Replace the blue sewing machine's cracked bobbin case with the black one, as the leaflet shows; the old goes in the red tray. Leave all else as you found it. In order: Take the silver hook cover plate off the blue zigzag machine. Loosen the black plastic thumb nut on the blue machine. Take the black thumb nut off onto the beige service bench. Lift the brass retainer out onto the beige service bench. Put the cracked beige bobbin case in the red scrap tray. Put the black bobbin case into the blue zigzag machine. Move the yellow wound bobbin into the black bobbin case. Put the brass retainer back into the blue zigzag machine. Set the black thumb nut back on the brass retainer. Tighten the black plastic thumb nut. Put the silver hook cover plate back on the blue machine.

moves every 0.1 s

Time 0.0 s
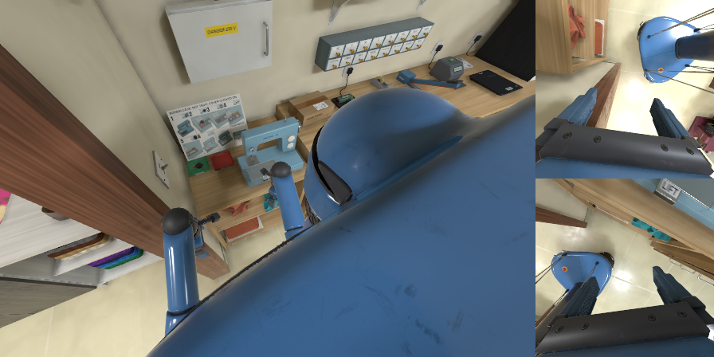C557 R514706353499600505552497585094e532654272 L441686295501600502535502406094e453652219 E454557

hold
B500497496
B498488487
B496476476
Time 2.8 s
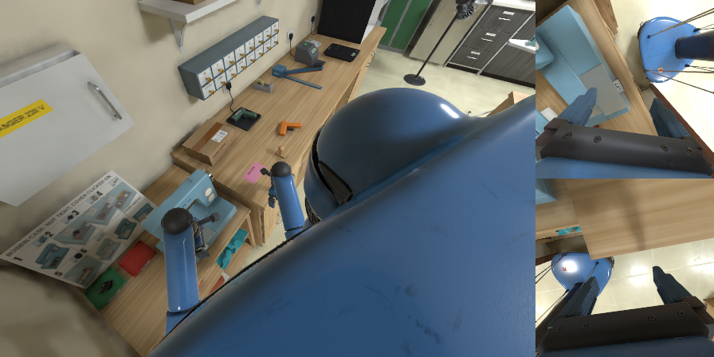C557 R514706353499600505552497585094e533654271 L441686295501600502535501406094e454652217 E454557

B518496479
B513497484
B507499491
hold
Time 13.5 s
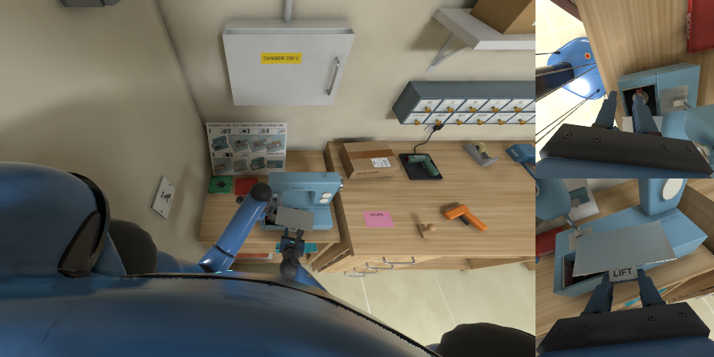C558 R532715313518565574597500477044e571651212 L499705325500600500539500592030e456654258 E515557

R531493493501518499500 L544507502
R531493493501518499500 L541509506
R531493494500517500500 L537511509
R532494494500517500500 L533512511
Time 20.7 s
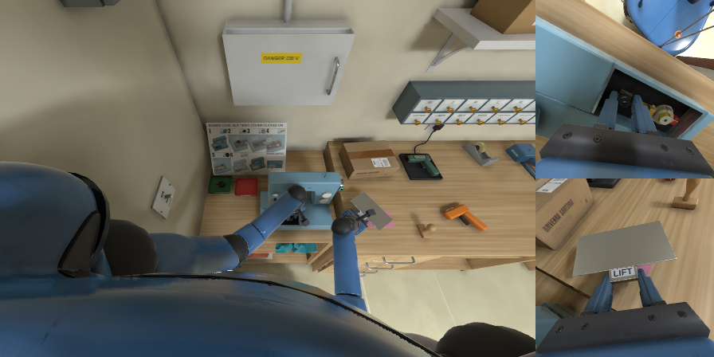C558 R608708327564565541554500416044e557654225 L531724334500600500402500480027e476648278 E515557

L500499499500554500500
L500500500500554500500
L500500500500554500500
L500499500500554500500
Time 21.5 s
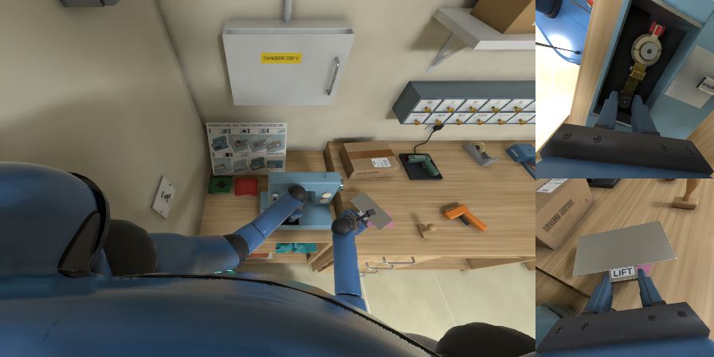C558 R608708327564565541554500416044e557654225 L531724334500600499489501599027e476648278 E515557

L500500499501550500484
L500500499500532500500
L500499500500509500500
L500499500500480500500
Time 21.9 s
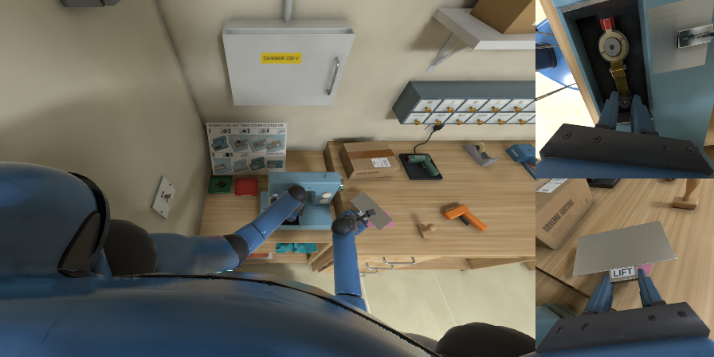C558 R608708327564565541554500416044e557654225 L531724333500600500536500593021e476648278 E515557

L499500500500457500500
L499500500500447500500
L500500500500446500500
L500500500500446500500
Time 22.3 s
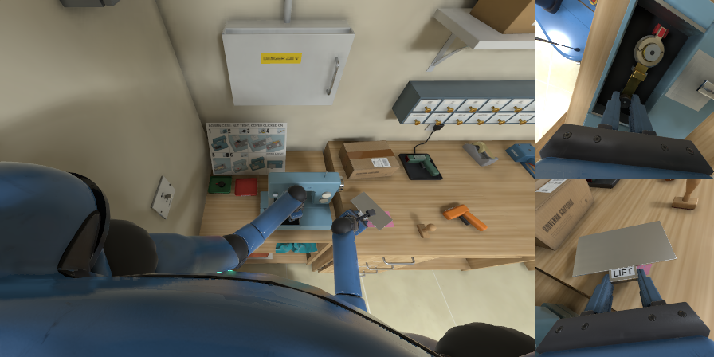C558 R608708327564565541554500416044e557654225 L531724334500600500464500593020e475648278 E515557

L500500500500446500500
L499500500500447500500
L499500500500447500500
L499500500500446500500
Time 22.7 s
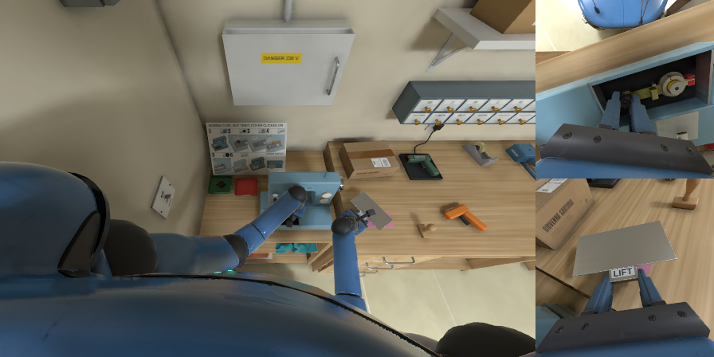C558 R608708327564565541554500416044e557654225 L531724333500600500407500537020e476648278 E515557

L500500500500446500500
L500500500500446500500
L500500500500446500500
L499500500500447500500
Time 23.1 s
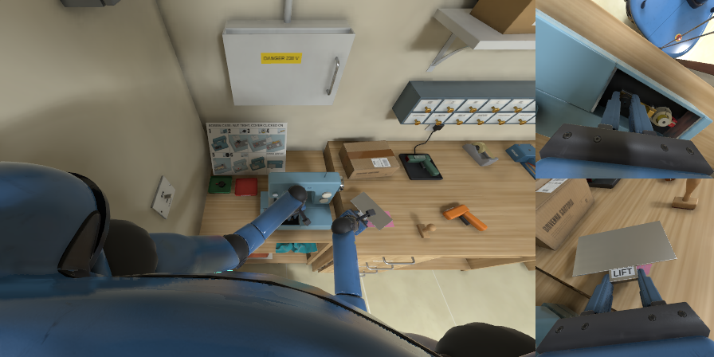C558 R608708327564565541554500416044e557654225 L531724334500600500410500456020e476648278 E515557

L499500500500447500500
L499500500500446500500
L499500500500446500500
L500500500500446500500
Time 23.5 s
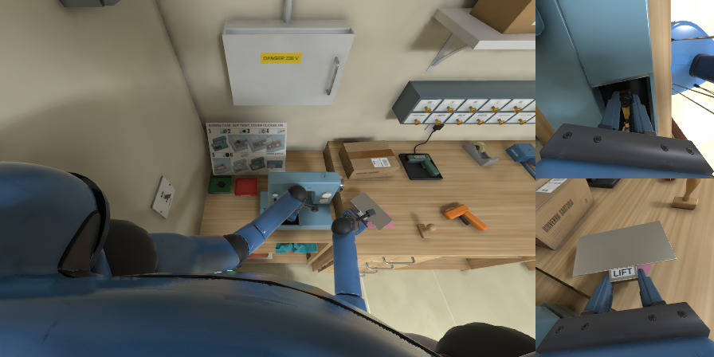C558 R608708327564565541554500416044e557654225 L530724334500600500472500404020e476648278 E515557

L500500500500450500510
L500500500500468500507
L499500500500487500500
hold
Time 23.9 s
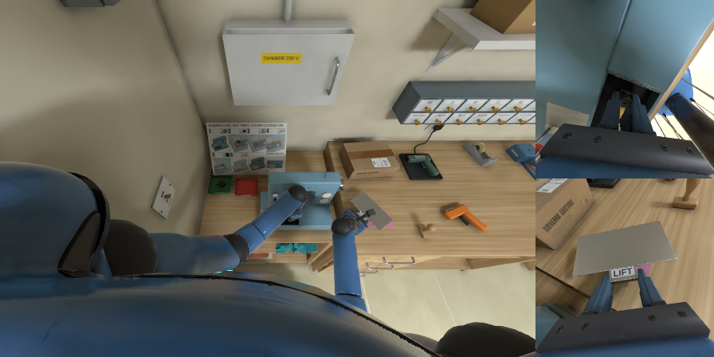C558 R608708327564565541554500416044e557654225 L531724333500600500522500402020e476648278 E515557

hold
L500499500
hold
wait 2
L500500500500523500500
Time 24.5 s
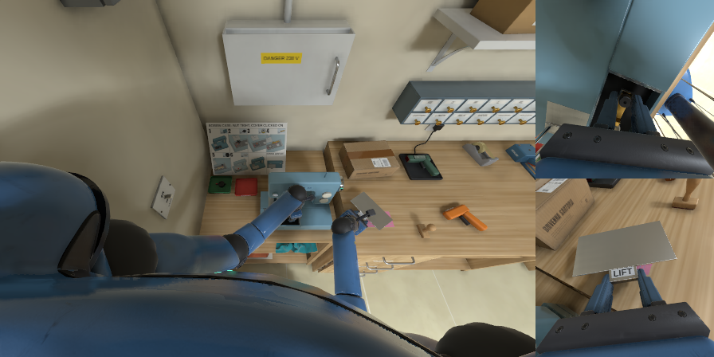C558 R608708327564565541554500416044e557654225 L531724333500600500522500402027e476648278 E515557

L500500500500546500500
L500500499500553500500
L500499499500554500500
L500499500500554500500
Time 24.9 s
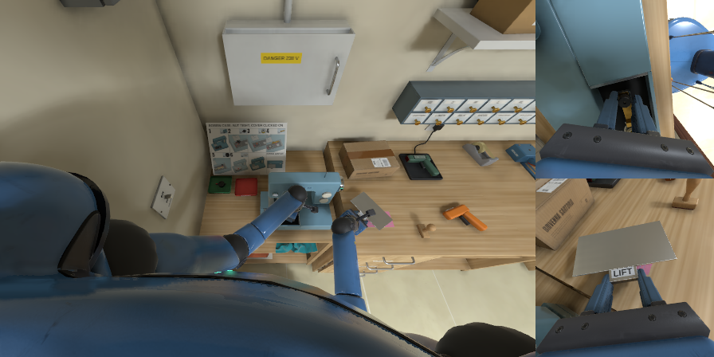C558 R608708327564565541554500416044e557654225 L531724333500600500458500409027e476648278 E515557

L500500500500554500500
L500500500500554500500
L500500500500553500500
L500500500500553500500
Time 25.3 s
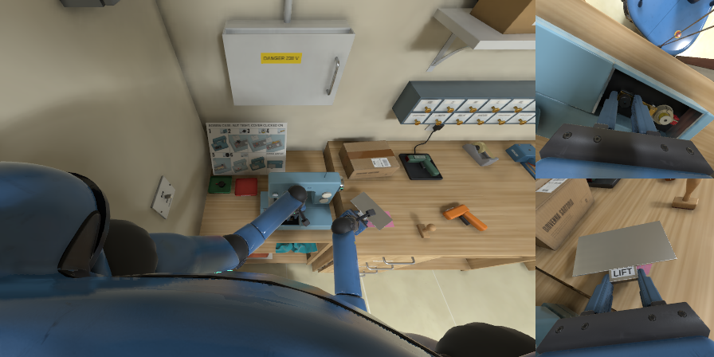C558 R608708327564565541554500416044e557654225 L531724333500600500405500470027e476648278 E515557

L499500499500554500500
L499500499500554500500
L500499500500554500500
L500499500500554500500
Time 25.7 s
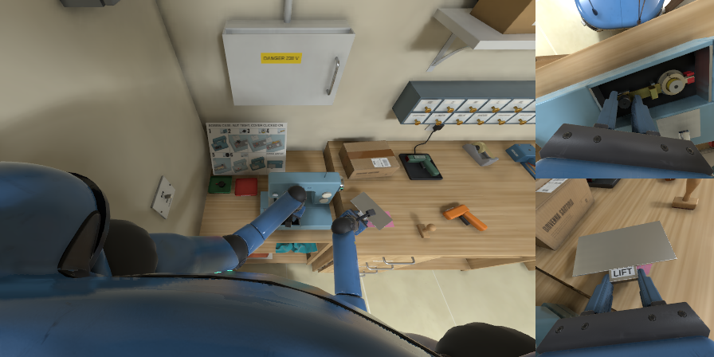C558 R608708327564565541554500416044e557654225 L531724333500600500419500559027e475648277 E515557

L500499500500553500500
L500500500500553501500
L500500500500554500500
L500500500500554500500
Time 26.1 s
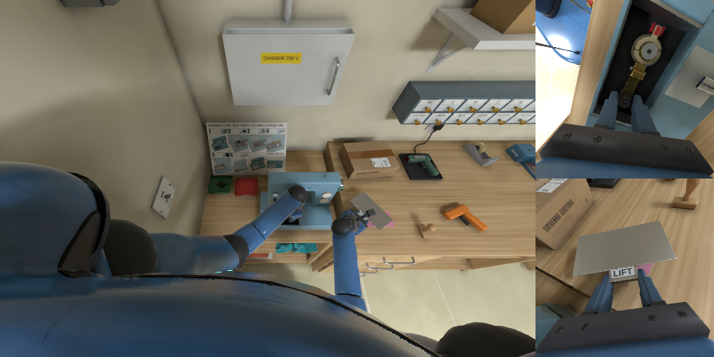C558 R608708327564565541554500416044e557654225 L531724333500600500489500599027e476648278 E515557

L500500500500550500484
L500499500500532500500
L499499499500508500500
L500500499500480500500
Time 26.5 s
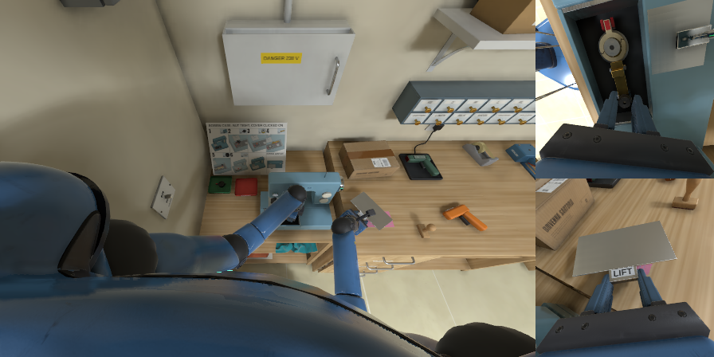C558 R608708327564565541554500416044e557654225 L530723333500600500536500593027e476648278 E515557

L500500500500457500500
L500500500500448500500
L500500500500446500500
L500500500500446500500
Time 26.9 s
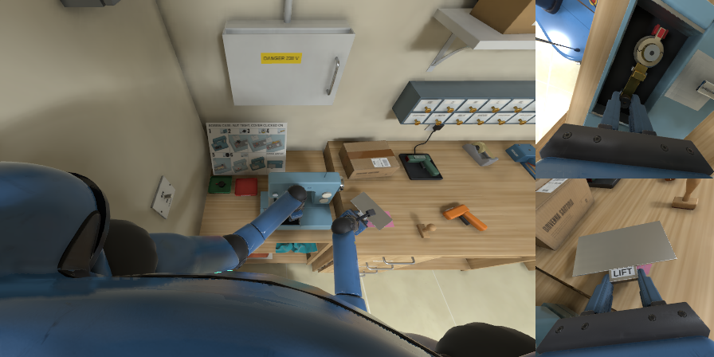C558 R608708327564565541554500416044e557654225 L531724334500600500464500593020e476648278 E515557

L500500500500446500500
L500500500500447500500
L500500500500447500500
L500500500500446500500
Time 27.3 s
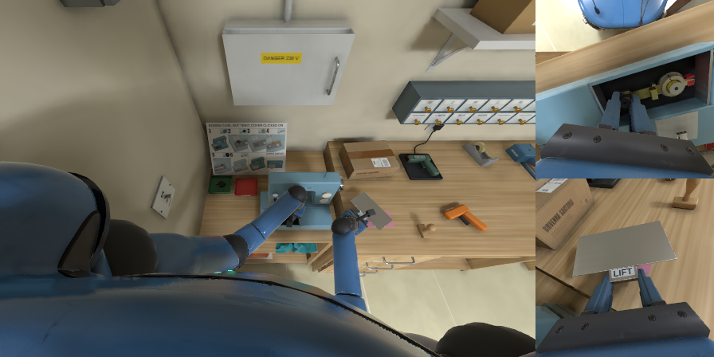C558 R608708327564565541554500416044e557654225 L531723333500600500407500537020e476648278 E515557

L500500500500446500500
L500500500500446500500
L499500500500446500500
L499500500500447500500
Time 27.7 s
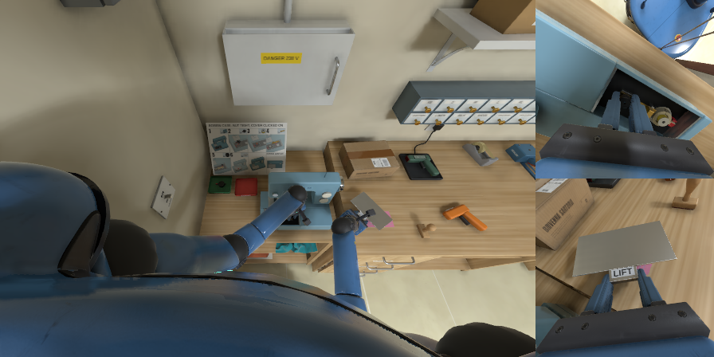C558 R608708327564565541554500416044e557654225 L531723333500600500410500456020e476648278 E515557

L499500500500447500500
L499500500500446500500
L499500500500446500500
L499500500500446500500
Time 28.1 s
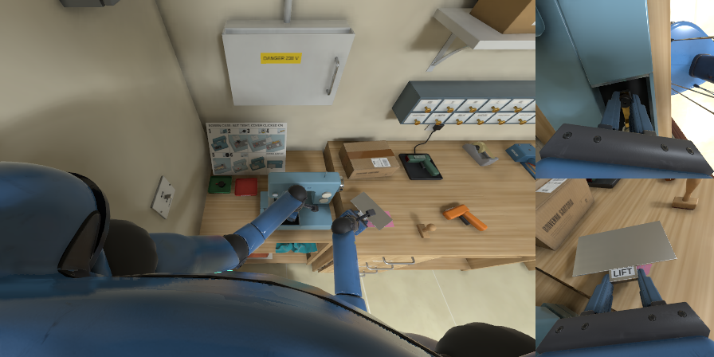C558 R608708327564565541554500416044e557654225 L531723333500600500472500404020e476648278 E515557

L499500500500450500510
L499500500500468500507
L499500500500487500500
hold
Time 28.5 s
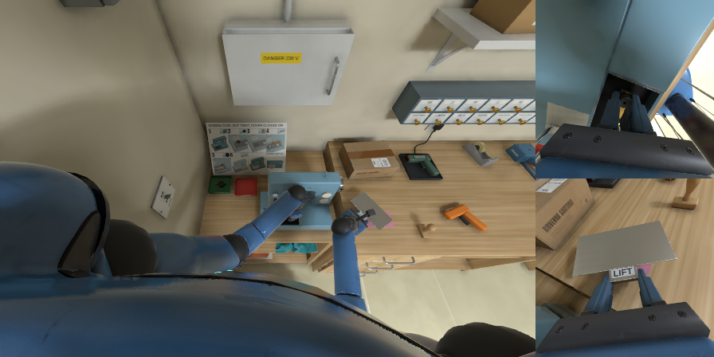C558 R608708327564565541554500416044e557654225 L531723333500600500522500402027e476648278 E515557

hold
hold
hold
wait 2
L500500500500523500500
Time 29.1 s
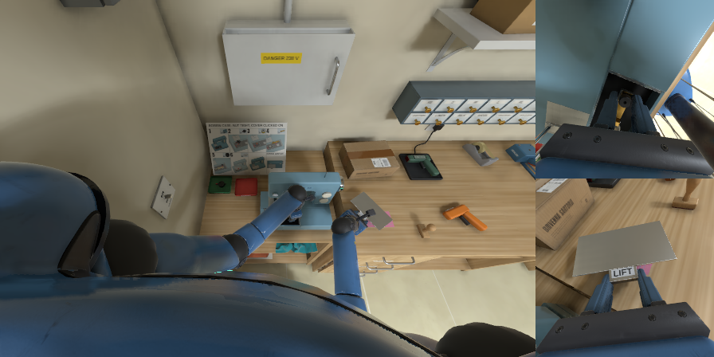C558 R608708327564565541554500416044e557654225 L530724333500600500522500402027e476648278 E515557

L500500500500546500500
L500499500500553500500
L500499499500554500500
L500500499500554500500
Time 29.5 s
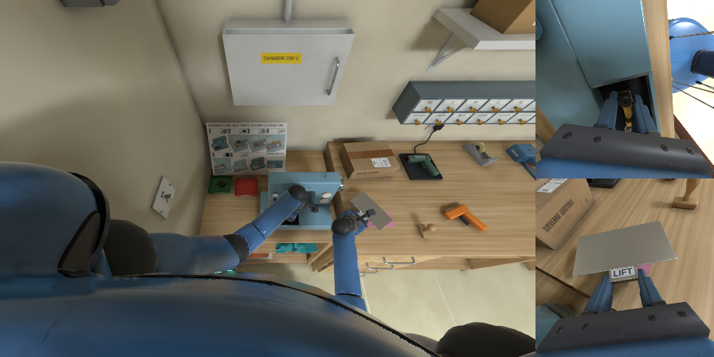C558 R608708327564565541554500416044e557654225 L531723333500600500448500414027e476648278 E515557

L500500500500554500500
L500499500500554500500
L500499500500553500500
L499500500500553500500
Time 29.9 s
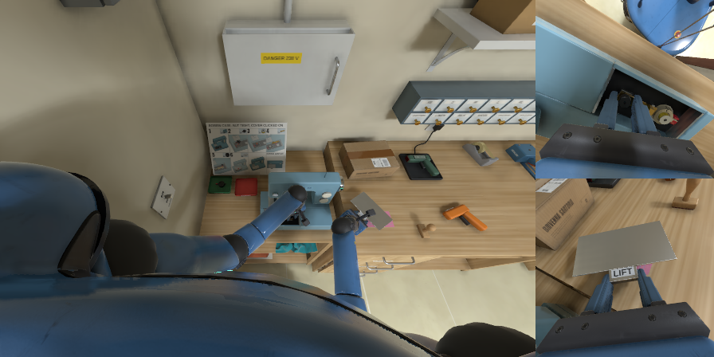C558 R608708327564565541554500416044e557654225 L531723333500600500402500480027e476648278 E515557

L499500500500554500500
L500500500500554500500
L500500500500553500500
L500499499500553500500
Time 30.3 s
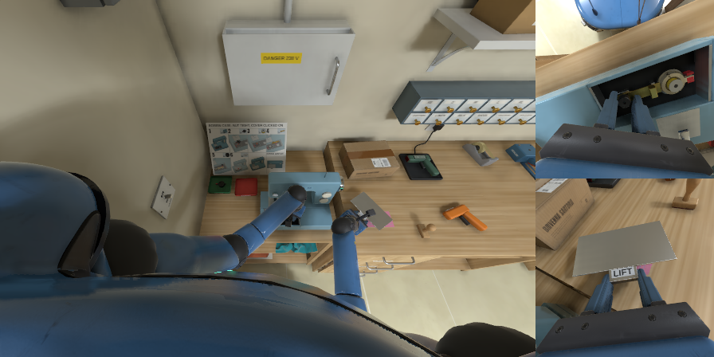C558 R608708327564565541554500416044e557654225 L531724334500600500414500550027e476648278 E515557

L500499499500554500500
L500500500500554500500
L500500500500554500500
L500500500500554500500
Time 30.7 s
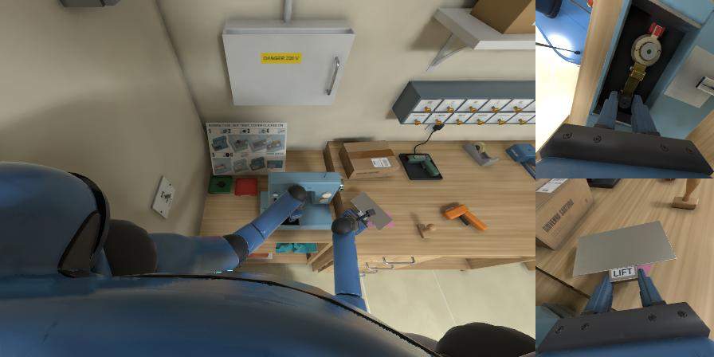C558 R608708327564565541554500416044e557654225 L531723333500600500489500599027e476648278 E515557

L500500500500550500484
L500499500500532500500
L500499500500508500500
L500500500500480500500
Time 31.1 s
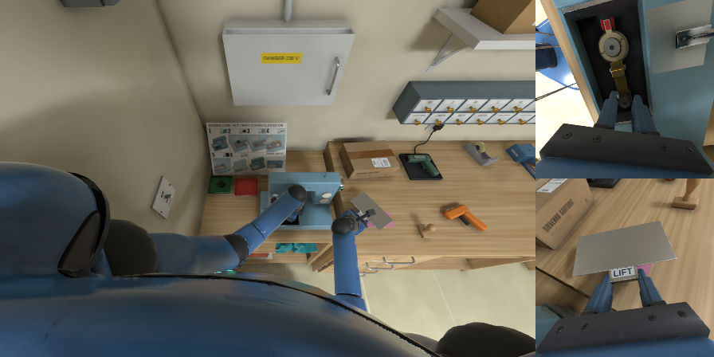C558 R608708327564565541554500416044e557654225 L531723333500600500536500593027e476648278 E515557

L500500499500457500500
L500500500500448500500
L500500500500446500500
L500500500500446500500
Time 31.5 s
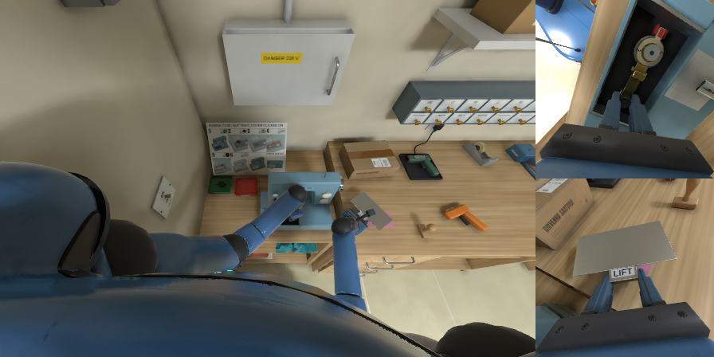C558 R608708327564565541554500416044e557654225 L531723333500600500464500593020e476648278 E515557

L500500500500446500500
L500500500500446500500
L500500500500447500500
L500500500500447500500
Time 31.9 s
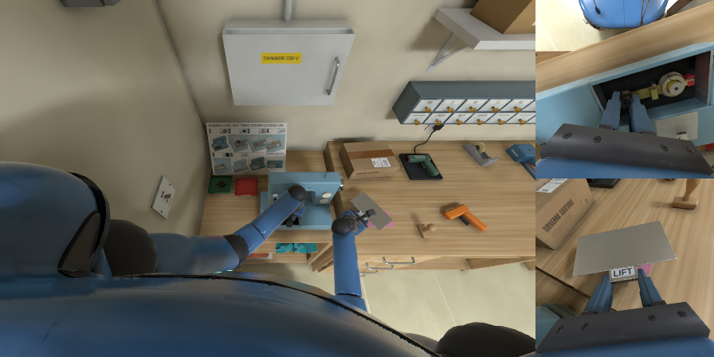C558 R608708327564565541554500416044e557654225 L531723333500600500411500546020e476648278 E515557

L500500500500446500500
L500500500500446500500
L499500500500446500500
L499500500500446500500
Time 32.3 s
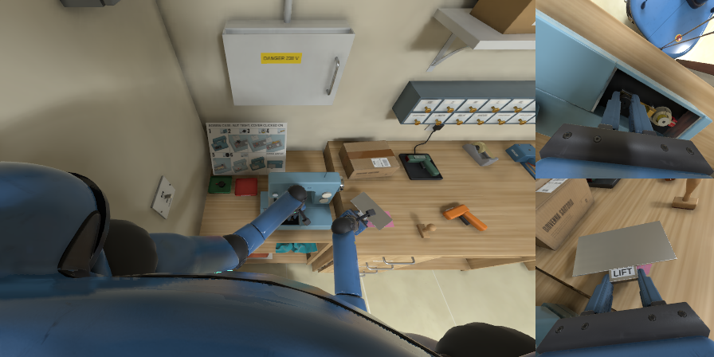C558 R608708327564565541554500416044e557654225 L531723333500600500410500456020e476648278 E515557

L499500500500446500500
L499500500500446500500
L499500500500447500500
L499500500500447500500
